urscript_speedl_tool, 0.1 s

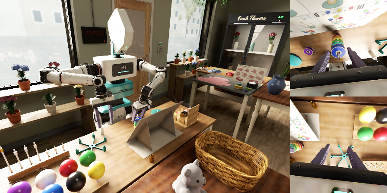R -218 514 799, 9 99 -12, -81 0 -59, 68. L -37 598 1013, -23 94 26, -75 0 -67, 68. Base. Camera 733, 1 38 92, 100 -3 0

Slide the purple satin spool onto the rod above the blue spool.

speedl(in_tool([-0.027, -0.138, -0.014, 0.04, 0.00, -0.26]), a=5) # right
rq_move(112) # right
speedl(in_tool([0.029, -0.019, -0.128, 0.02, 0.09, -0.19]), a=5) # left
rq_move(120) # left
set_base([0.000, 0.000, 0.00])
